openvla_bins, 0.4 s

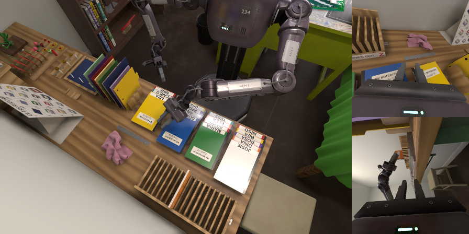R -75 -229 1150, 26 86 -44, 8 43 90, 20. L -67 28 914, -67 63 39, -59 -77 22, 24. Base. Camera 950, -8 -43 -90

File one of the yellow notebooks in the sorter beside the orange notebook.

128 128 128 128 128 128 45 90 83 176 162 151 151 56 128 128 128
